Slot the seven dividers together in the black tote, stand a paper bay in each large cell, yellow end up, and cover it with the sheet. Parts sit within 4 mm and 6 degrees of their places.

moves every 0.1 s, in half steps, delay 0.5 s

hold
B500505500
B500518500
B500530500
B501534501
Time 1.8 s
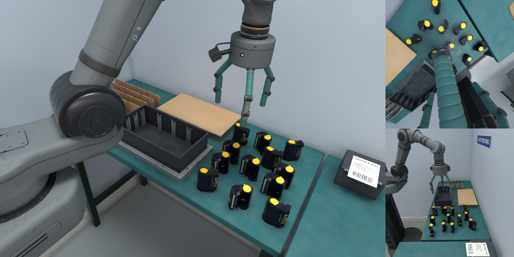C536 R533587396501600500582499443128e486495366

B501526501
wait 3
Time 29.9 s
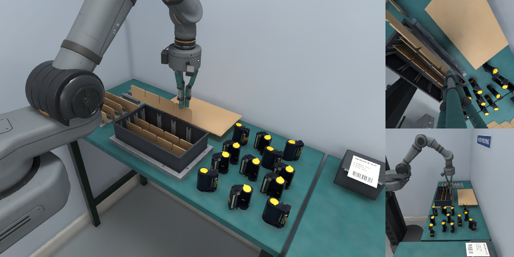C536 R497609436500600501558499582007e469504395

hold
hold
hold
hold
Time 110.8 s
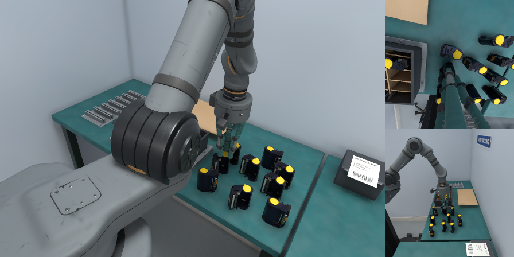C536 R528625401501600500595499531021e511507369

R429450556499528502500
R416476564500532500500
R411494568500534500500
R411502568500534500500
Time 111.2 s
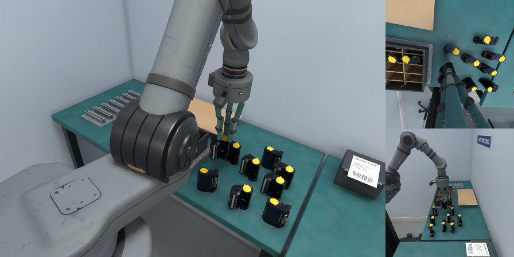C536 R522606406501600501598499522021e503499363

R412504566502534501500
R412504566502534501500
R412504566502534501500
R412504566502534501500
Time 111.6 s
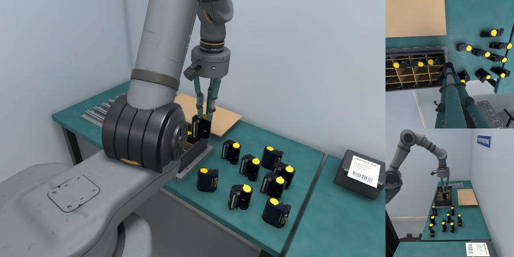C536 R507601418501600501600499501021e492498369

R415504565502534501500
R415504565503534499500
R417504562503532499500
R422504558502528501500
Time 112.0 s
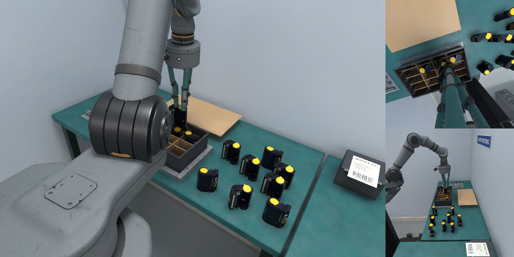C536 R485602434500600500596500473021e480503380

R441504545502522501500
R464502529503514499500
R484500513502506501500
R497498505502502501500
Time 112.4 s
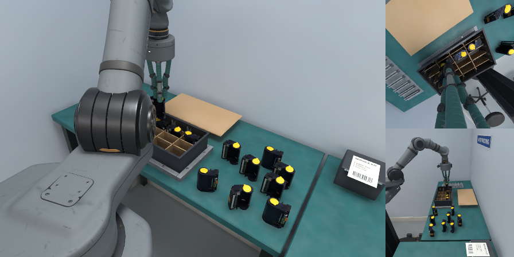C536 R469603446500600501588500452021e468511390

R502500501
hold
hold
hold
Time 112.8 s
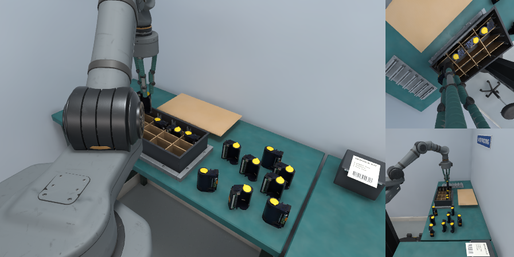C536 R460603453500600501581501442021e461517395

hold
R500518500
R500540500
R502558501
R502568501
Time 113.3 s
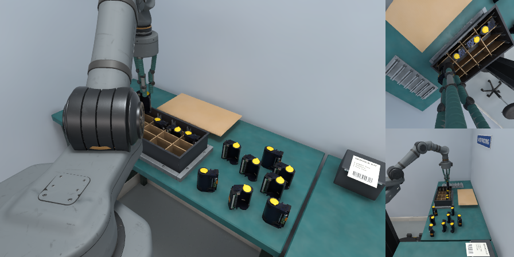C536 R460603453500600502581501442021e462517395

R501570498
R500564500
R500550500
R500534500
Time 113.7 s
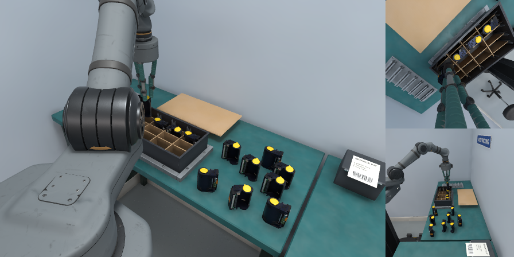C536 R460611453500600502581501442021e462519396

hold
R501502498
R500502500
hold
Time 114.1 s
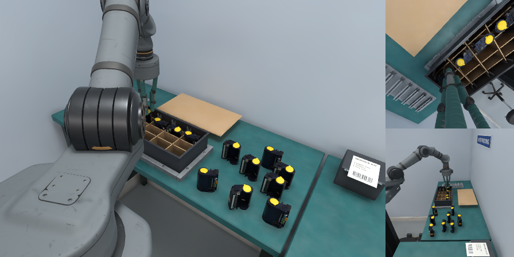C536 R460625453500600502581501442021e462525400

R500502500500500500510
R500502500500500500505
hold
hold
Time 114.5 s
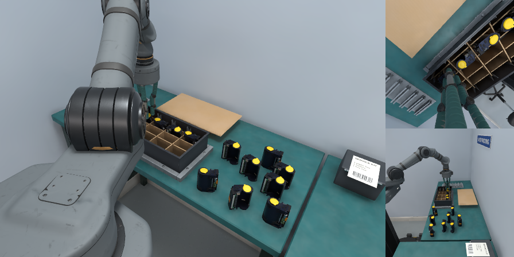C536 R460627453500600502581501442021e462526400

R501500498
R502490497500498500500
R508480491500494500500
R521478473500484500500
R533484455500474500507
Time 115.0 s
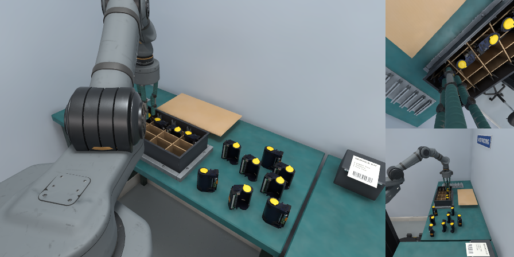C536 R460627453500600502581501442026e462526400

R541488443500466500500
R544492438498462499500
R545496436498462499500
R545498436498464499500
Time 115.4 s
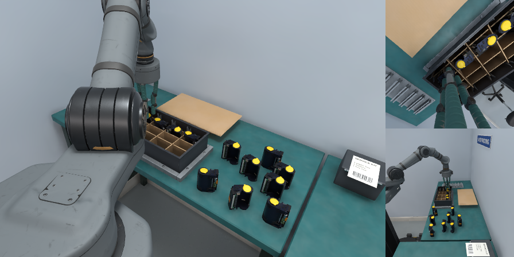C536 R462624450500600502585501447026e464522397

R545498436497464501500
R545498436497462501500
R545500436498462499500
R545500436498464499500
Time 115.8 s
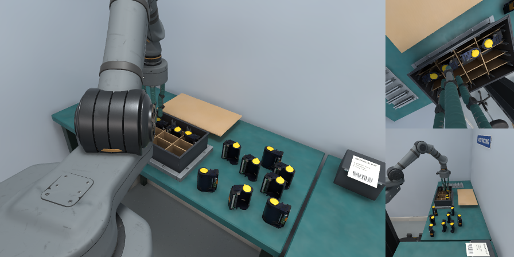C536 R471622437500600503596500471033e471512390

R545498436497464501500
R545498436497462501500
R545500436498462499500
R544500438498462499500
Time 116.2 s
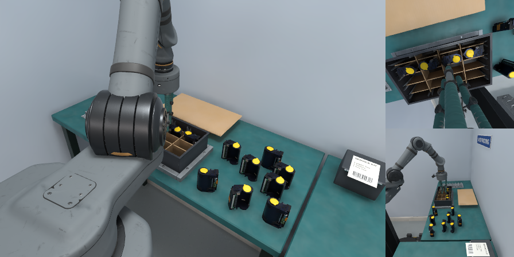C536 R480622425500600502600500496033e478506382

R544498438498464499500
R547498438498464499500
R545500436497464501500
R544500438499464502500
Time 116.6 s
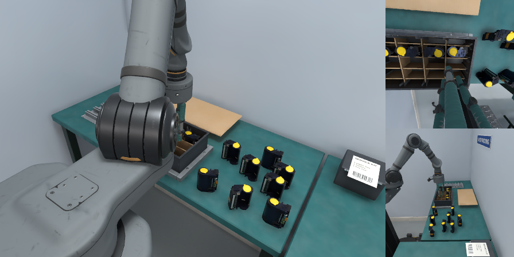C536 R490621411500600502597500524033e486501374

R543500440500464500500
R540500445498466499500
R530500460498474499500
R520500475498484499500
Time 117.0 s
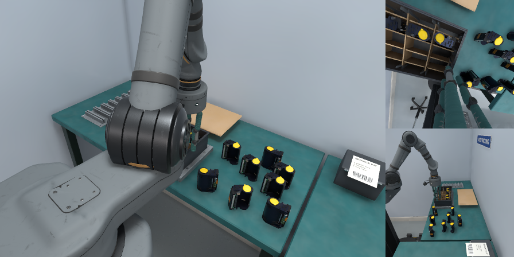C536 R500621398501600501587499550033e494498365

R509500487
hold
R500500500500500500500
hold
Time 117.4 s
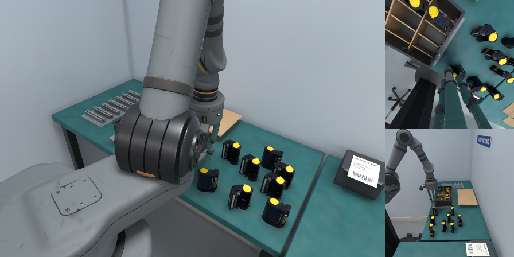C536 R509621384500600501570499572033e500496358

hold
hold
hold
R500516500
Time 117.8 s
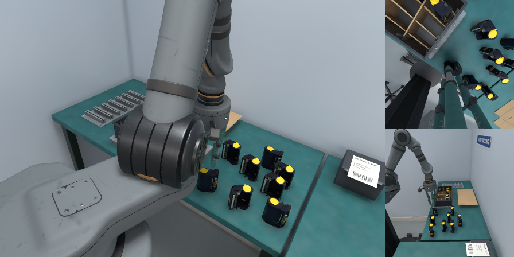C536 R510621383501600501567499574033e501496357

R500530500
R500534500499500502500
R500528500
R498516499
hold
R498504499500500500486
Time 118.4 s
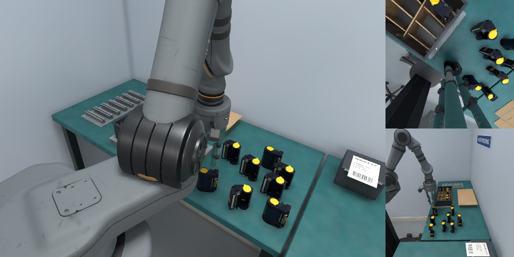C536 R510624383500600501567499574033e502498359

hold
hold
hold
R497502501499502502493
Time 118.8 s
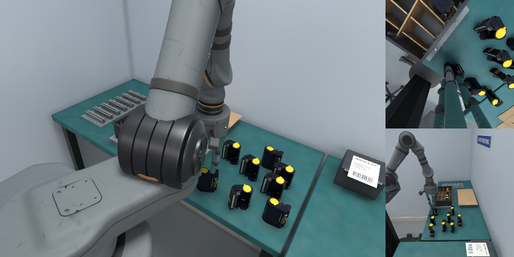C536 R510628383500600501567499574033e503500362

R500502500
hold
hold
R500484500
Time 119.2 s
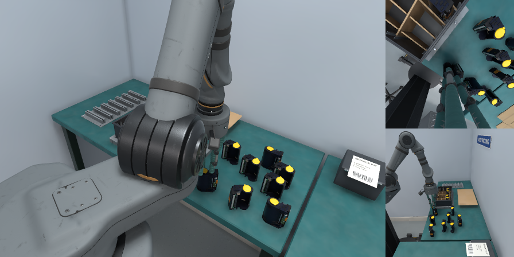C536 R510628383501600501567499574022e503500362

R499462502
R493436510500504500506
R485418519500510500500
R473418533500518500500
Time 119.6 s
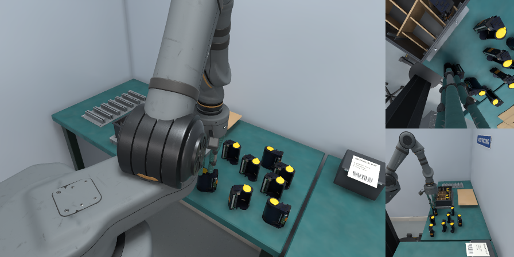C536 R510628383500600500568500574021e503500362

R461428546498526499500
R453450555498532499500
R450466560498534499500
R448480559500534500500
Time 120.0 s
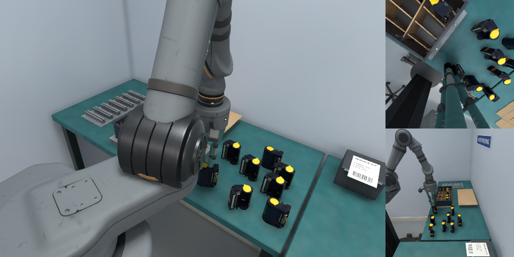C536 R509615385500600501570500571021e498493354

R450486560501534498500
R453492555501532498500
R458498549501526498500
R471508536503520499500
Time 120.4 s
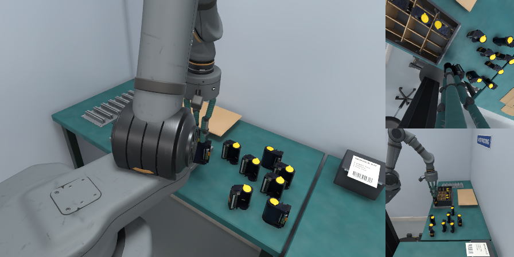C536 R500604396501600500584500554021e490491354

R484512520502512501500
R493508510502506501500
hold
hold
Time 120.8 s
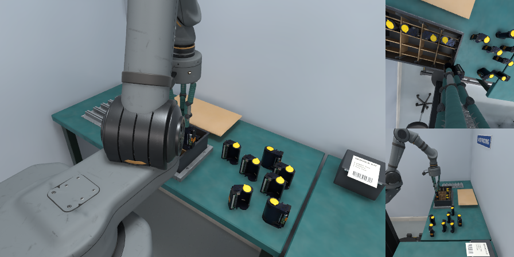C536 R489602408501600499594499533021e483493362

hold
hold
hold
hold
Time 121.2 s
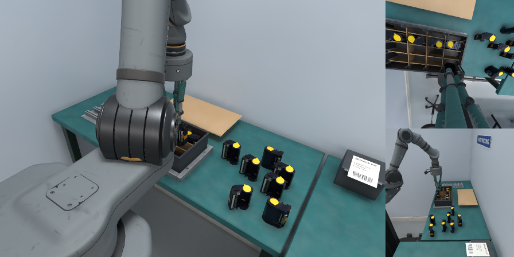C536 R487603411501600500596499527021e482494365

R499520497
R499542497
R501560498
R501568498
R500570500
R500566500
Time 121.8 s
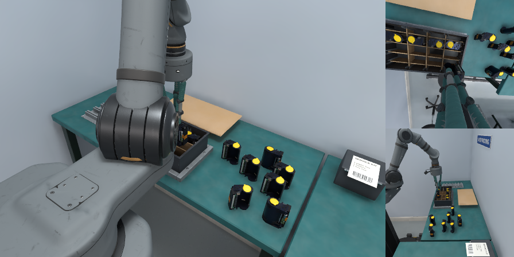C536 R487605410501600500596499527021e482494365

R500550500
R501532498
R501516498
hold
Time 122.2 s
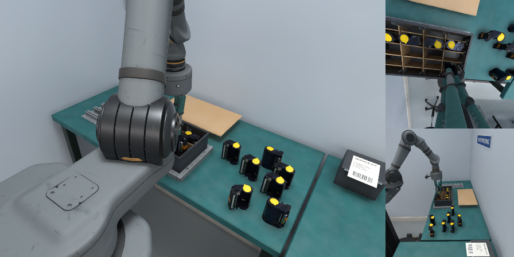C536 R487619410501600500596499527021e483500374

R498502499498498499500
hold
hold
R501504498500500500510
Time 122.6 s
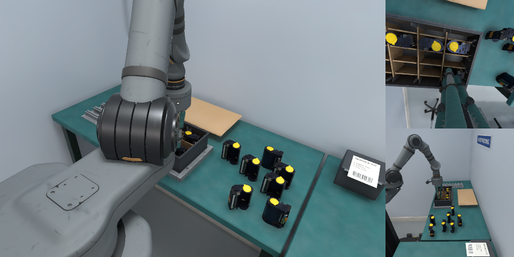C536 R487627410501600500596499527021e483504378

R501504498500500500505
hold
hold
R500502500
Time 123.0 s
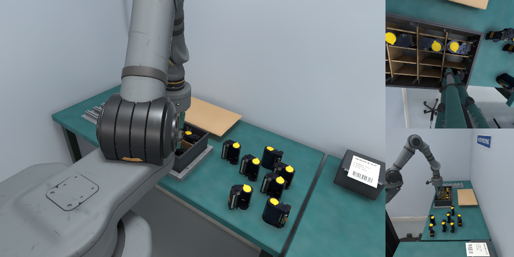C536 R487627410502600500596498528021e483504378

R503492499499502502500
R508482498499506502500
R526478501500514500500
R547482503500524500507
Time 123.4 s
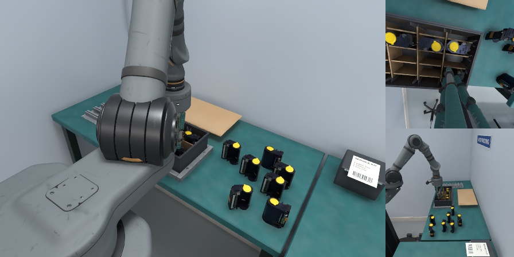C536 R487627410502600500596498528025e483504378

R560490504500532500500
R567494504500534500500
R565496503500534500500
R564496505501536498500
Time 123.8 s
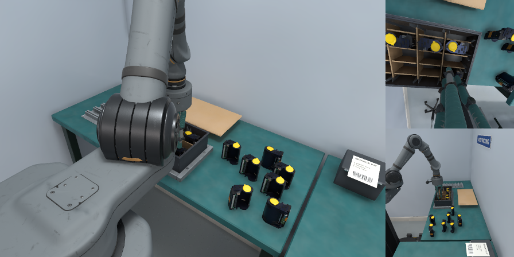C536 R490624410501600500597499523026e485503376

R566498506501536498500
R565500503502534501500
R567500504502534501500
R567498504501536498500
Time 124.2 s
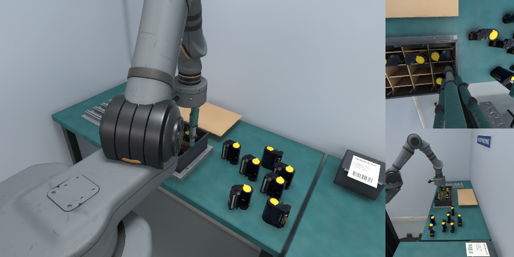C536 R503622411501600500600499498033e493504375

R565498503501536498500
R564498505500534500500
R563500504500532500500
R558500503501530498500
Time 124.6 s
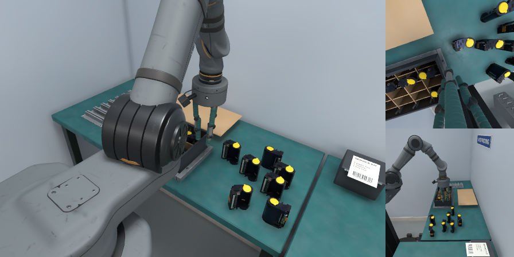C536 R518622412500600500596500472033e502506374

R542500502501522498500
R525500502500514500500
R512500501
hold
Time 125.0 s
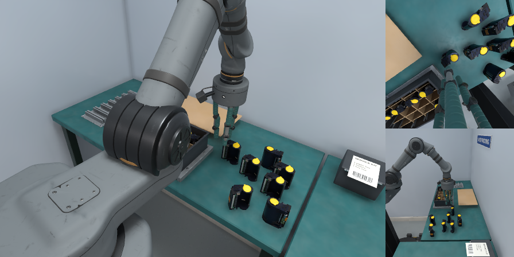C536 R530621413500600500587500450033e510510374

R500500500501500498500
hold
hold
hold
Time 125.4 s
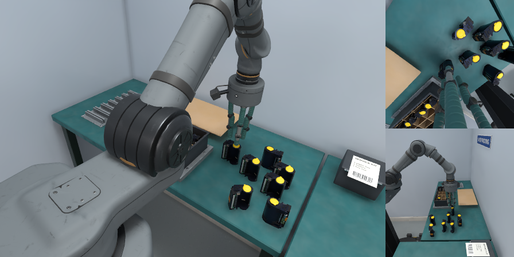C536 R538621413500600500578500438033e513512374

hold
R499514502
R499528502
R499532502
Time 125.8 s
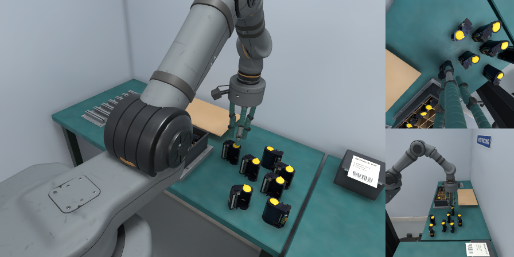C536 R538621413501600501578500438033e513512374

R500526500
R501514498
hold
R500502500500498500500
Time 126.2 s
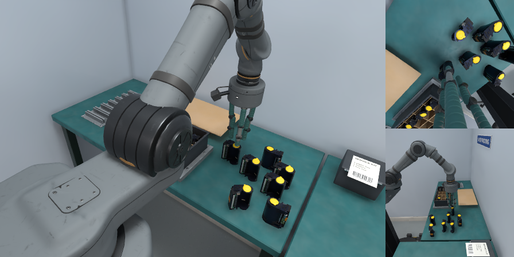C536 R538624413501600500578500438033e514514375

R500502500500498500486
hold
hold
hold
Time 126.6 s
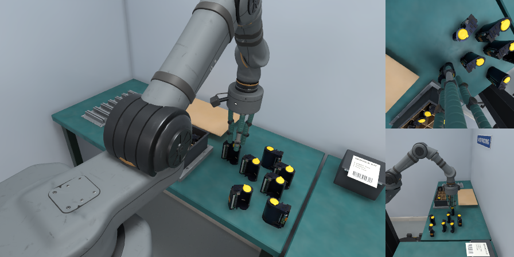C536 R538628413501600501578500438033e514515376

R501502498
hold
R499502502500500500496
hold
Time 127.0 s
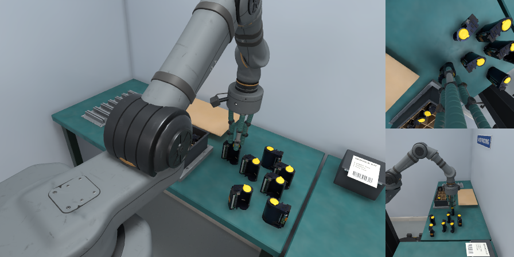C536 R538628413500600501579500439024e514515376

hold
hold
hold
R497478501
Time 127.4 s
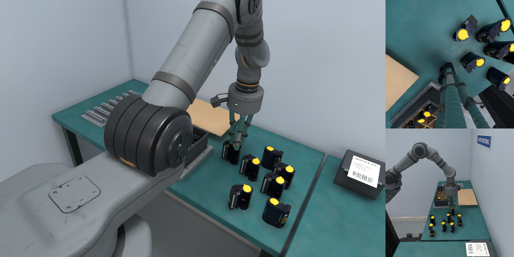C536 R538628413501600501579500438021e515515376

R494452501
R484424502
R470410501
R447412503
R426426506499498502500
R409446506
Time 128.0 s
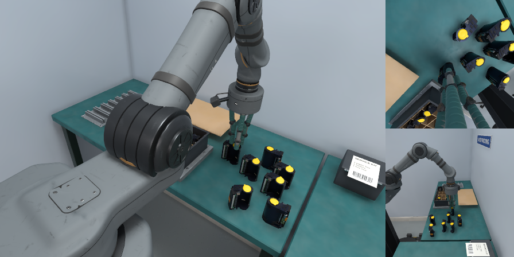C536 R538623413501600501579500438021e513512374

R399466507497498501500
R395482506
R392492507499498502500
R390498505501496503500
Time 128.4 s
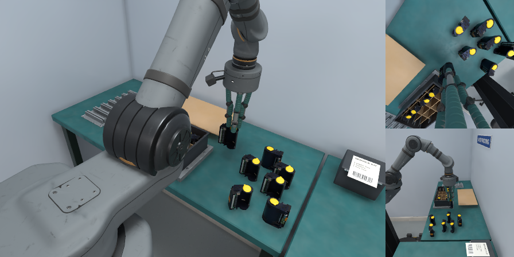C536 R527605414501600502579501439021e503502368

R393502505
R397506505500498500500
R407510505500498500500
R433514503
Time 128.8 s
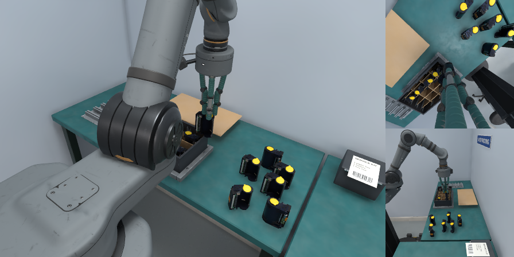C536 R505600415501600501580500440021e489496367

R460516502
R484512502
R496504499
hold
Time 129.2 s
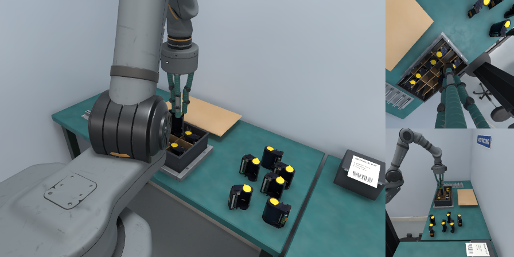C536 R485601416501600501581500442021e477494368

hold
hold
hold
hold
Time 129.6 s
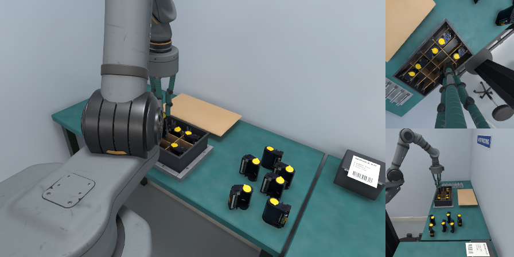C536 R477604416500600501581501442021e474495369

R502520501
R502540501
R500560500
R500568500
R501570498
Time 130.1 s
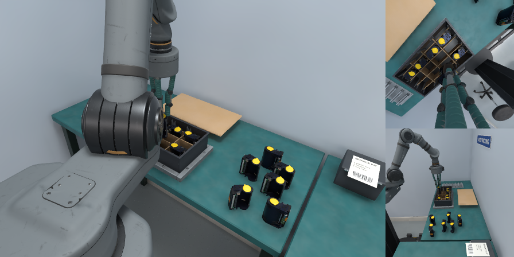C536 R477603416500600501581501442021e474494369

R501564498
R500550500
R500532500
R500516500
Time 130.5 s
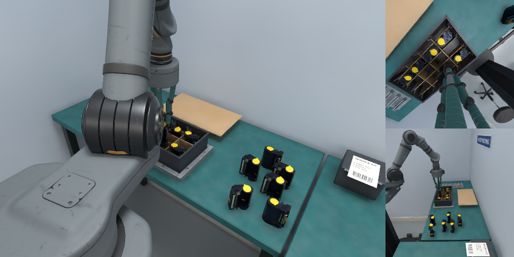C536 R478617417500600501581500442021e475499376

hold
hold
R500502500500498500510
R500502500500498500505
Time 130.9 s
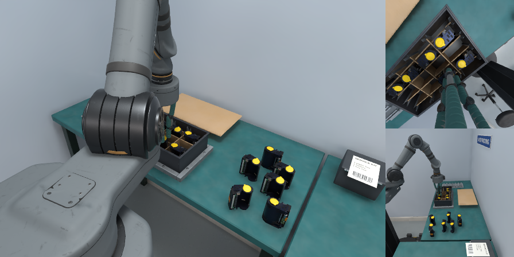C536 R478627417500600501581501442021e475505383

hold
hold
R500496500
R504486498
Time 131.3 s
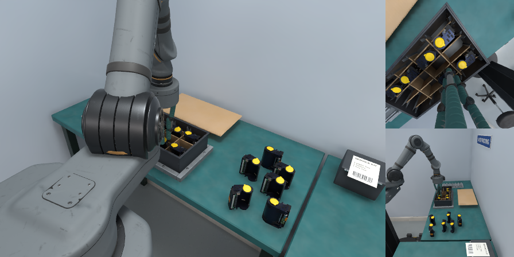C536 R478627417500600501582501442021e475505383

R523480494500502500500
R552482484500504500500
R578486478500506500500
R591490472498506499500
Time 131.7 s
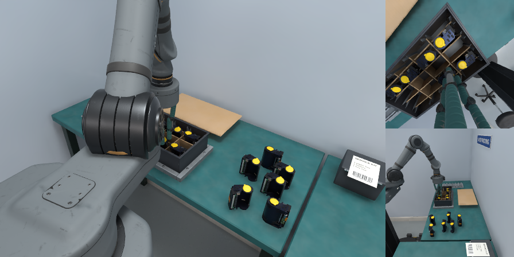C536 R478626417500600501582501442026e476505382

R595494470498506499507
R595496470500506500500
R597498471500508500500
R597498471500508500500
